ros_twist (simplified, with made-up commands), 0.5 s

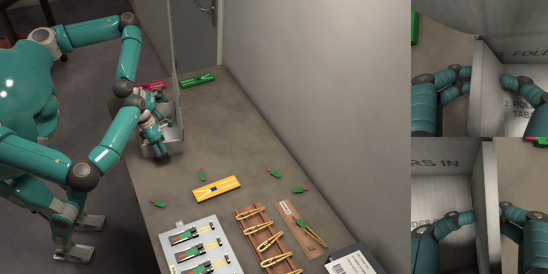R 575 -36 8, 40 -10 -91, 25 -95 21, 5, tips 0 -13 131, 12 10 129, -12 9 129. L 543 182 27, 59 35 -73, 28 -93 -22, 26, tips 0 36 132, 12 -9 131, -12 -6 131. Base. Camera 805 -866 986, -7 69 -72, 100 9 -1

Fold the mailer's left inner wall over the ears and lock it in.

right_twist: {linear: {x: 0.000, y: 0.000, z: 0.000}, angular: {x: 0.00, y: 0.00, z: 0.00}}
right_gripper: {position: 0.000}
right_thumb: {thumb_x: 0.000, thumb_y: 0.000, thumb_z: 0.000}
right_index: {index_x: 0.000, index_y: 0.000, index_z: 0.000}
right_middle: {middle_x: 0.000, middle_y: 0.002, middle_z: 0.001}
left_twist: {linear: {x: 0.000, y: 0.000, z: 0.000}, angular: {x: 0.00, y: 0.00, z: 0.00}}
left_gripper: {position: 0.000}
left_thumb: {thumb_x: 0.000, thumb_y: -0.041, thumb_z: -0.019}
left_index: {index_x: 0.000, index_y: 0.033, index_z: -0.016}
left_middle: {middle_x: 0.000, middle_y: 0.028, middle_z: -0.015}
cmd_vel: {linear: {x: 0.000, y: 0.000}, angular: {z: 0.000}}
